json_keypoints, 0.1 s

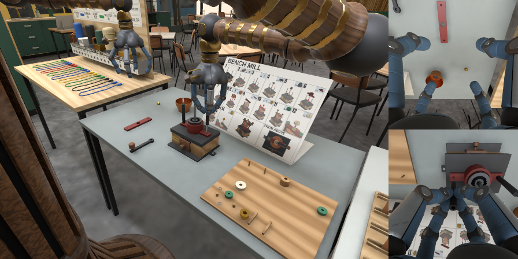R 520 -55 979, 0 0 -100, 71 71 0, 8, tips 0 -14 179, 14 0 179, 0 14 179, -14 0 179. L 501 394 1048, 0 0 -100, -70 71 0, 115, tips 0 67 179, 67 0 179, 0 -67 179, -67 0 179. Base. Camera -72 -517 1343, 64 57 -52, 67 -74 0
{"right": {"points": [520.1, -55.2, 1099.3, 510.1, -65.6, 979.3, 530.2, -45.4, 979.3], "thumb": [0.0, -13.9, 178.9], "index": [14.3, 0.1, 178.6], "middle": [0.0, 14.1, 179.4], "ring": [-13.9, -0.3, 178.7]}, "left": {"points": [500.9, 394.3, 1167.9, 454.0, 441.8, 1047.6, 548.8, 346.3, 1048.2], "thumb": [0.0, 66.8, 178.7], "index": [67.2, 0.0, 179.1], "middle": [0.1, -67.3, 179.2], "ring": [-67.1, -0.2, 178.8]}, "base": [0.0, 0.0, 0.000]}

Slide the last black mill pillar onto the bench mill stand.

{"right": {"points": [519.8, -55.5, 1072.7, 513.2, -62.6, 952.7, 527.3, -48.4, 952.7], "thumb": [0.0, -3.4, 173.2], "index": [-0.6, -0.8, 169.7], "middle": [0.1, -1.0, 171.2], "ring": [1.1, -0.2, 170.0]}, "left": {"points": [500.8, 394.0, 1168.0, 453.8, 441.8, 1047.8, 548.9, 346.0, 1048.3], "thumb": [0.0, 67.1, 178.7], "index": [67.6, 0.0, 179.1], "middle": [0.1, -67.7, 179.3], "ring": [-67.5, -0.2, 178.8]}, "base": [0.0, -0.1, 0.000]}
